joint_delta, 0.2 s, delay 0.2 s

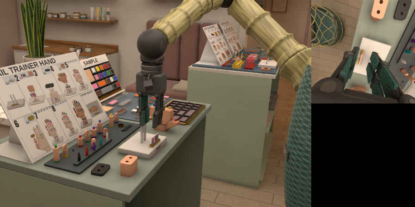R joints 134 32 57 119 -58 -69 -10, 595 -51 118, 0 1 -100, 98 -18 0, 30. Torso joints 508. Camera 368 898 481, 21 -93 -30, -97 -23 2

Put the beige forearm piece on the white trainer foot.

R458402528433510517508520
